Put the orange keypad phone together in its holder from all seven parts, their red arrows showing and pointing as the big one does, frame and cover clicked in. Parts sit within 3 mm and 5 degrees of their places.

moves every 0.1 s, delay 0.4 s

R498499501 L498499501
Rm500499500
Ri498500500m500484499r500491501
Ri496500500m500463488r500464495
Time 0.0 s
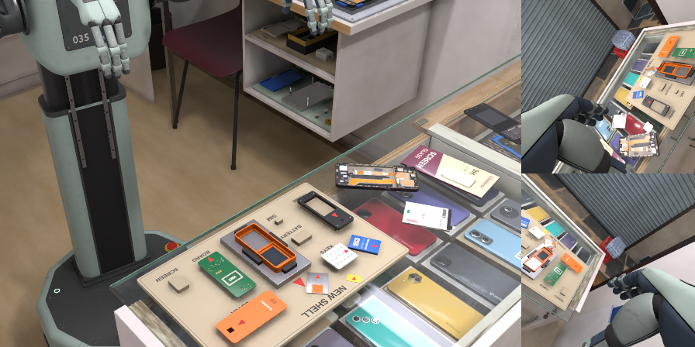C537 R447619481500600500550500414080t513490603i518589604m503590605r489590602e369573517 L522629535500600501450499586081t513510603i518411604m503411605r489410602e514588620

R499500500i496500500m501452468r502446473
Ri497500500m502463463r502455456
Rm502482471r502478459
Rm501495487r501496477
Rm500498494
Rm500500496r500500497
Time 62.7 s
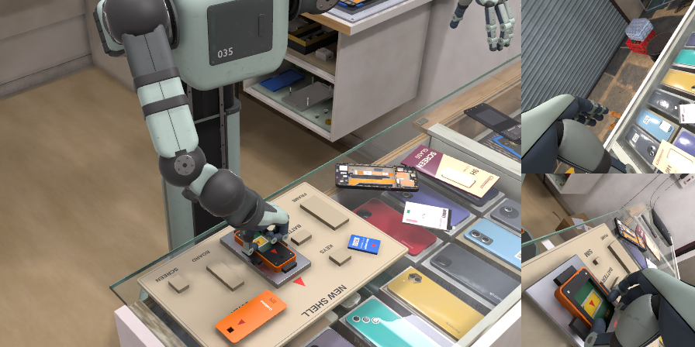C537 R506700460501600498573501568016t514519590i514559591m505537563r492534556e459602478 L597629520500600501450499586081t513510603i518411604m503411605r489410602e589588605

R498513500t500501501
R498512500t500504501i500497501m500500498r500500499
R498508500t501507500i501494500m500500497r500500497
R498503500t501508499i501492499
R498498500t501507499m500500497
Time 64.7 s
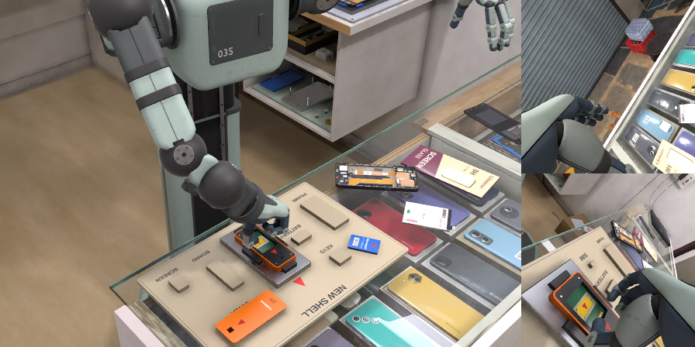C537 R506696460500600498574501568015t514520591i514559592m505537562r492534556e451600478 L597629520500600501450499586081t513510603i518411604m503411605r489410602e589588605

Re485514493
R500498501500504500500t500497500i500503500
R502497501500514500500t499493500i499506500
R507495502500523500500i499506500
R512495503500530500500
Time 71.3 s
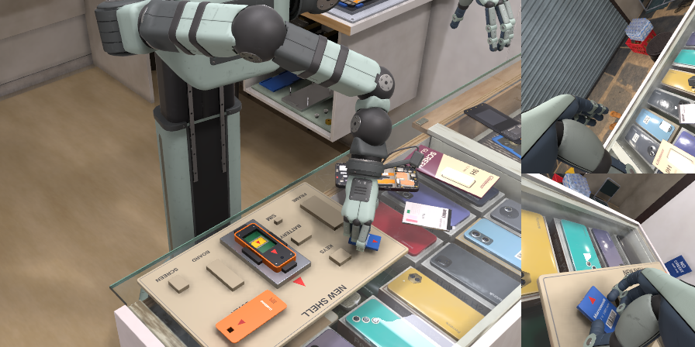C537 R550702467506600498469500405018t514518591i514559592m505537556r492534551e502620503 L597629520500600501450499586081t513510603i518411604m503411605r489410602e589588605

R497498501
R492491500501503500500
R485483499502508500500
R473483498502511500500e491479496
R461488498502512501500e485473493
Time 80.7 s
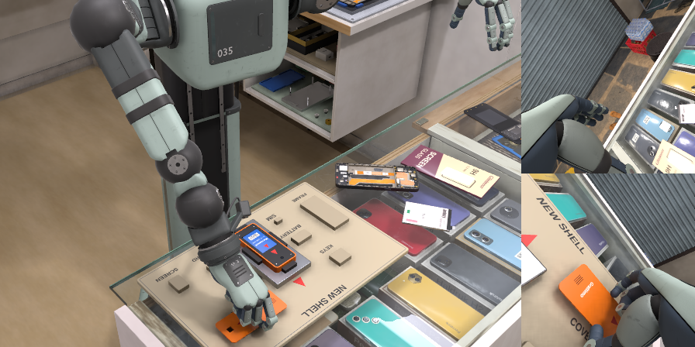C537 R500703424499600499568500426026t513513591i513567591m505537559r492534552e447603475 L597629520500600501450499586081t513510603i518411604m503411605r489410602e589588605

Rr500501499
R499499500
hold
hold
hold
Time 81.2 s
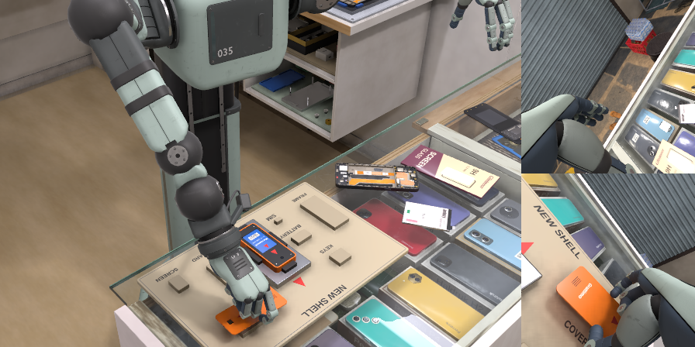C537 R500700424499600499568500426027t513512591i513567591m505537555r492534550e446601476 L597629520500600501450499586081t513510603i518411604m503411605r489410602e589588605

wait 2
R499493504500490500500
R500488509501480499500
R501488517502472498500
R503491524502468498500
R504494530502466499500
R506496534502465499500
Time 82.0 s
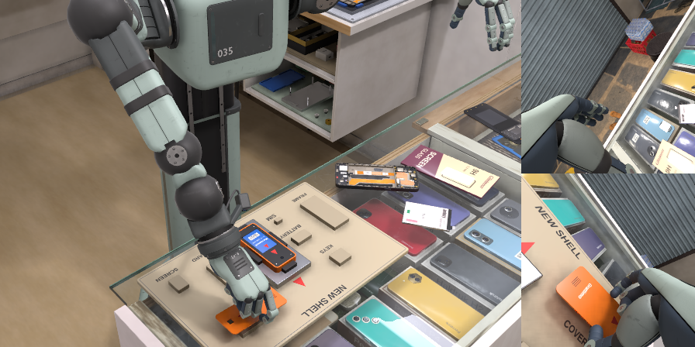C537 R500698425499600499574500433027t513512591i513567591m505537555r492535549e444600477 L597629520500600501450499586081t513510603i518411604m503411605r489410602e589588605

R506498536503465499500
R506499536503465499500
R505500536503466500500
R505501535502466500500
R505502531502465500500
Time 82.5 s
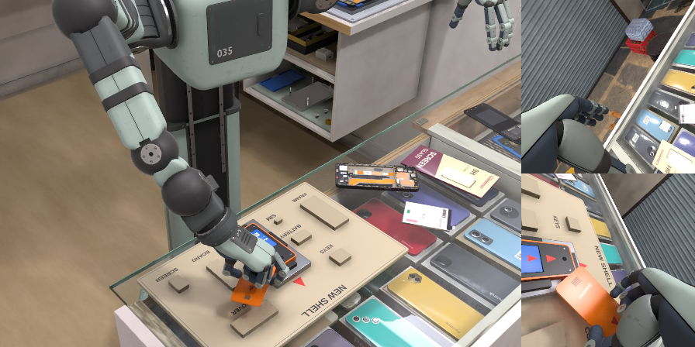C537 R502695439500600502599500486027t513512591i513567591m505537555r492535549e442599477 L596629520500600501450499586081t513510603i518411604m503411605r489410602e589588605

R504503525502466501500
R502505517502471501500
R501505510502478501500
R500503505501488500500
R499501502501496500500
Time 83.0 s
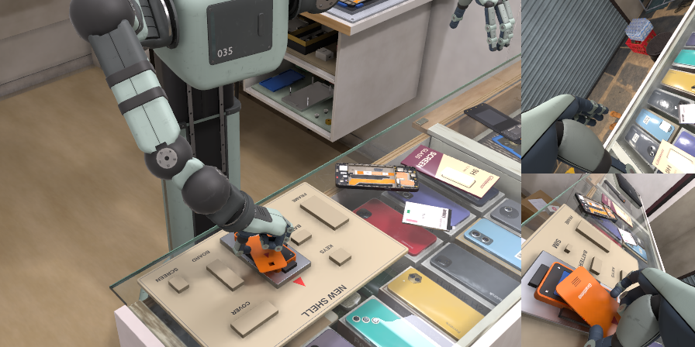C537 R505696456497600506588500547027t513512591i513567591m505537555r492535549e451602477 L597629520500600501450499586081t513510603i518411604m503411605r489410602e589588605

hold
hold
R499502501499500500500
R499504501498501500500
R499504501
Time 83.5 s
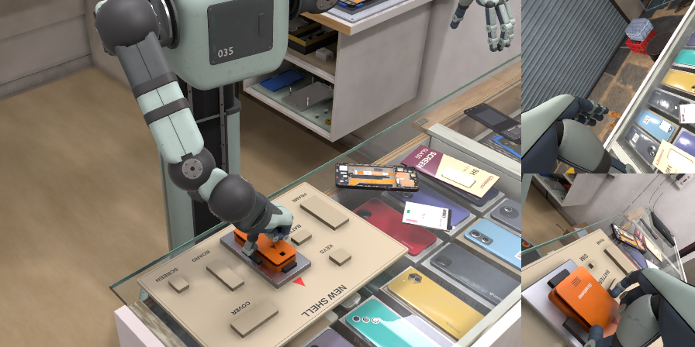C537 R506698460494600507572500569027t513512591i513567591m505537555r492535549e455605476 L597629520500600501450499586081t513510603i518411604m503411605r489410602e589588605

R499502501499500500500t500503499i500497499
Rt500501500i500499500
Rt500499500i500501500
hold
Rt499499500i500502500
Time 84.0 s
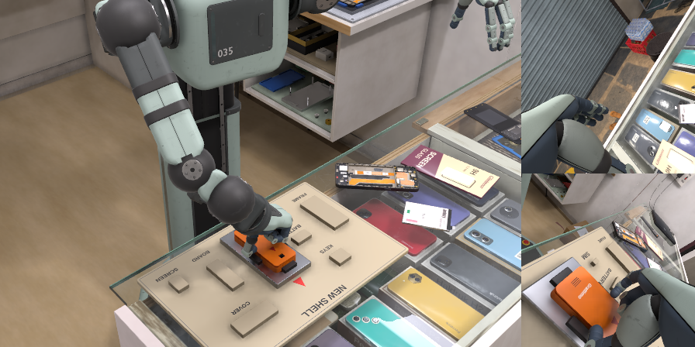C537 R506699460494600505573501568027t513512591i513567591m505537555r492535549e456605476 L597629520500600501450499586081t513510603i518411604m503411605r489410602e589588605

Rt500498500
Rt500497501i500503501
Rt500497501m500500503r500499503
Rm500500505r500499504
Rm500500505r500499505
Rm500500504
R499497501r500500502
R499495501499500499500
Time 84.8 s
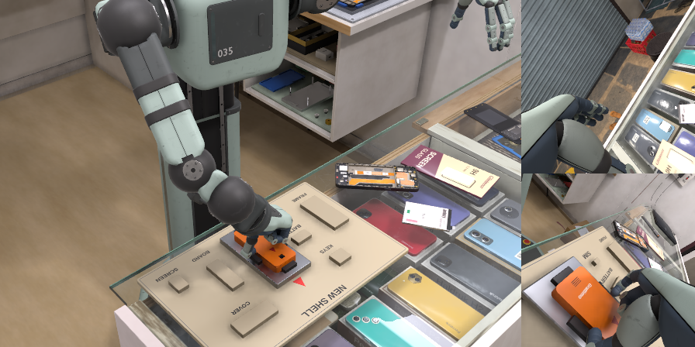C537 R506699460494600505573501569032t513509592i513570592m505537557r492534551e456605476 L597629520500600501450499586081t513510603i518411604m503411605r489410602e589588605

R499494501496501496500m500500501r500500501
R498494502493501494500
R498495502495501495500
hold
R499500500
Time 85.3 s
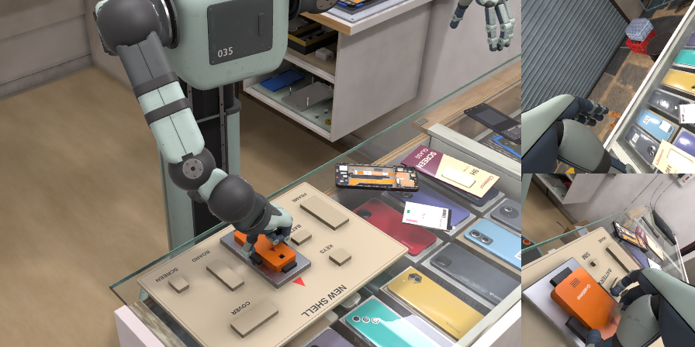C537 R506698460495600504573501569032t512508592i513571592m505537562r492534555e455603477 L597629520500600501450499586081t513510603i518411604m503411605r489410602e589588605

Rt501502499i500498499
Rt501505498i500495499
R499499501t501508498i501491499
Rt501507500i501495500
Rt500503500i500497500m500500499r500500499
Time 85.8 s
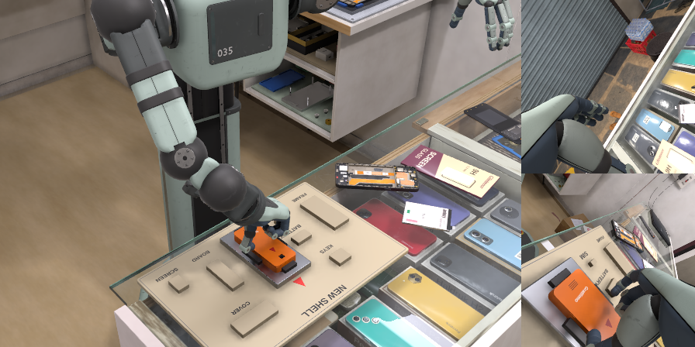C537 R506697460500600499573501568032t512508592i513571592m505537562r492534555e454601478 L597629520500600501450499586081t513510603i518411604m503411605r489410602e589588605

Rt500498500i500499500m499500500r500501500
Rt500501500i500496500r500501500
Rm500500501r500500501
Rt500503500
Rt500503500
